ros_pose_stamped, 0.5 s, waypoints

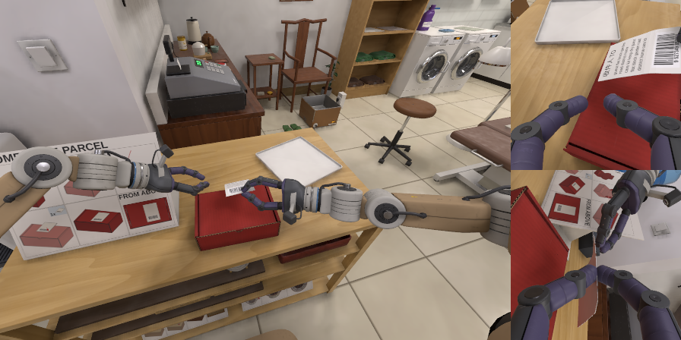R 440 -93 182, 52 84 -15, 31 -2 95, 0, tips 0 -5 145, 0 6 146. L 520 16 173, 25 -78 -57, -95 -30 0, 14, tips 0 15 146, 0 -15 147. Base. Camera 102 -23 582, 70 -20 -68, -27 -96 0
right_pose: {position: {x: 0.4400, y: -0.0931, z: 0.1822}, orientation: {x: 0.306, y: 0.695, z: 0.644, w: 0.088}}
right_gripper: {position: 0.0000}
right_thumb: {thumb_x: 0.0000, thumb_y: -0.0055, thumb_z: 0.1451}
right_index: {index_x: 0.0000, index_y: 0.0059, index_z: 0.1460}
left_pose: {position: {x: 0.5204, y: 0.0161, z: 0.1730}, orientation: {x: 0.715, y: -0.522, z: 0.375, w: 0.274}}
left_gripper: {position: 0.0141}
left_thumb: {thumb_x: 0.0000, thumb_y: 0.0154, thumb_z: 0.1459}
left_index: {index_x: 0.0000, index_y: -0.0153, index_z: 0.1465}
base: {forward: 0.0000, left: 0.0000, turn_left: 0.000}

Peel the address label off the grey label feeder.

right_pose: {position: {x: 0.4385, y: -0.0933, z: 0.1546}, orientation: {x: 0.307, y: 0.695, z: 0.644, w: 0.089}}
right_gripper: {position: 0.0004}
right_thumb: {thumb_x: 0.0000, thumb_y: 0.0052, thumb_z: 0.1393}
right_index: {index_x: 0.0000, index_y: -0.0114, index_z: 0.1368}
left_pose: {position: {x: 0.5075, y: -0.0126, z: 0.1336}, orientation: {x: 0.691, y: -0.557, z: 0.358, w: 0.292}}
left_gripper: {position: 0.0137}
left_thumb: {thumb_x: 0.0000, thumb_y: 0.0161, thumb_z: 0.1459}
left_index: {index_x: 0.0000, index_y: -0.0150, index_z: 0.1466}
base: {forward: 0.0000, left: 0.0001, turn_left: 0.000}
